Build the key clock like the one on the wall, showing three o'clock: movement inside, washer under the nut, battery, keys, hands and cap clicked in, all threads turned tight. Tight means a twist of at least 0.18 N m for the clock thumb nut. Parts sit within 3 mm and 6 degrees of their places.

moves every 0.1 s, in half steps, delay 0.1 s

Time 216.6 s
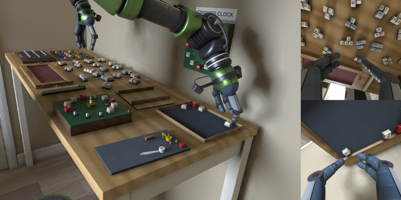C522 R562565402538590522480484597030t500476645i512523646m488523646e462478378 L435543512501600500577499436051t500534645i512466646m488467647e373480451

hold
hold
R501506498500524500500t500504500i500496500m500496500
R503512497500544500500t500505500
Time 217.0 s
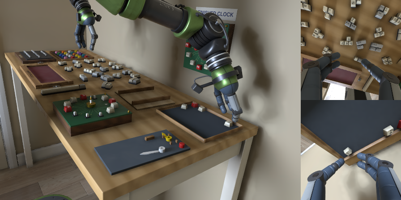C522 R562565401539590520485484598030t500476645i512523646m488523646e463478378 L435543512501600500577499436051t500534645i512466646m488467647e373480451

R503520497500544500500t500505500i500496500m500496500
R501524498t500501500i500499500m500499500
R498524499t500505498i500496499m500496499
R498520499t500502500i500499500m500499500
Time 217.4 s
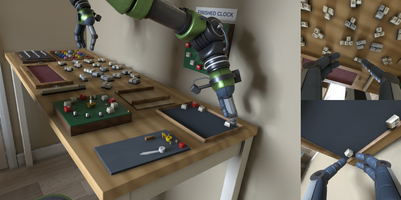C522 R563567401543590512505484599022t500480645i512520646m488519646e468476381 L435543512501600500577499436051t500534645i512466646m488467647e373480451

R498512499t500506498i500496499m500496499
Rt500509497i500493498m500493498
Rt500498501i500500501m500500501
Rt500495502
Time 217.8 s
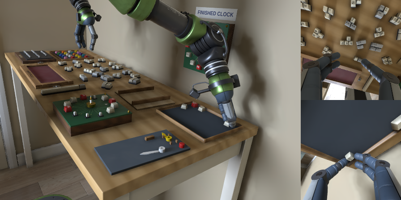C522 R562571400543590511507484599012t500486644i512516645m488515645e470475382 L434543512501600500577499436051t500534645i512466646m488467647e373480451

Rt500493503
Rt500499502i500499501m500498500
Rt500502501i500496500m500495500
Rt500503501i500495500
